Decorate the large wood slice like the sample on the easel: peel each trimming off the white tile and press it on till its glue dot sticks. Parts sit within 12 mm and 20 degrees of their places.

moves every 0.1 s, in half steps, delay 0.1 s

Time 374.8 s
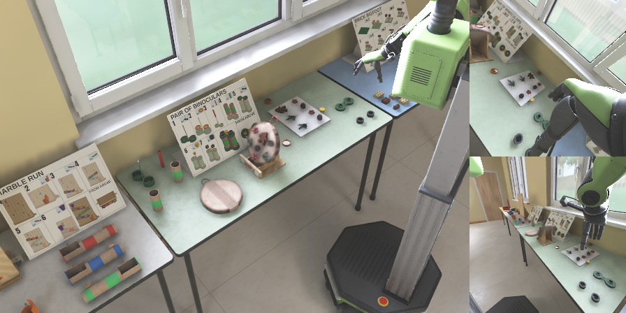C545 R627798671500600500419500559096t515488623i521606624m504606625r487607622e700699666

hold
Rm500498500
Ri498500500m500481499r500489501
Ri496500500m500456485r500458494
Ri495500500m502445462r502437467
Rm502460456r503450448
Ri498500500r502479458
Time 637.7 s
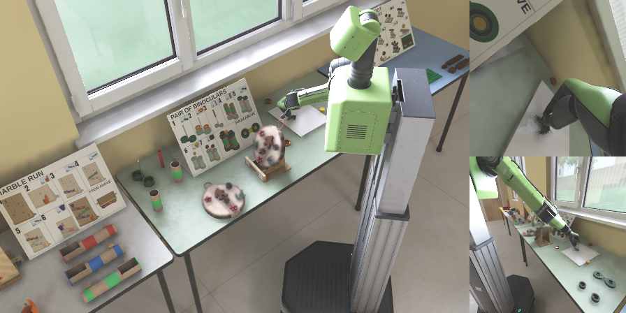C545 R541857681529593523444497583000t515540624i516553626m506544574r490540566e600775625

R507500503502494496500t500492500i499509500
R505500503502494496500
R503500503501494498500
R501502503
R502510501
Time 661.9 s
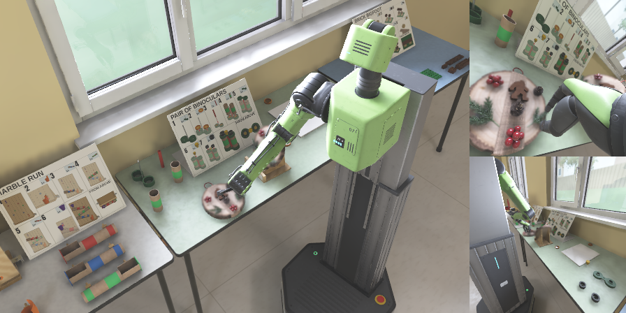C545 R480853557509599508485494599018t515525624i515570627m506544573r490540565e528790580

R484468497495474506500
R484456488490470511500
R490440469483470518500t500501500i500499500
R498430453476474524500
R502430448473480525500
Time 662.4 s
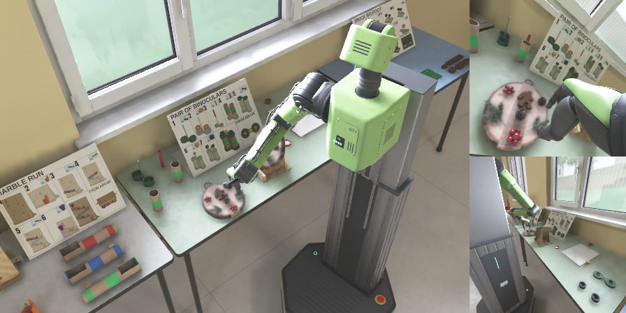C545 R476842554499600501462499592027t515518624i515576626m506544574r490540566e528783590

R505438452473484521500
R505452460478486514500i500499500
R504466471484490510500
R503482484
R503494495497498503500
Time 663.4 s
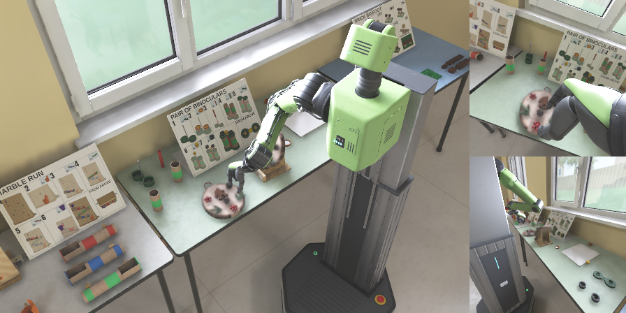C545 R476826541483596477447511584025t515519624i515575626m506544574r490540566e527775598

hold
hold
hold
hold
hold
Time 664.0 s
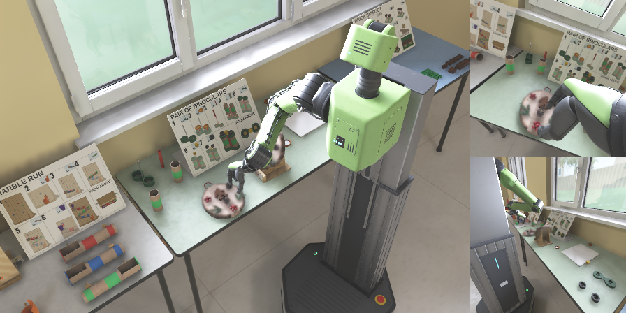C545 R476826541483596477447511584025t515519624i515575626m506544574r490540566e527775598

hold
hold
R500500500
done
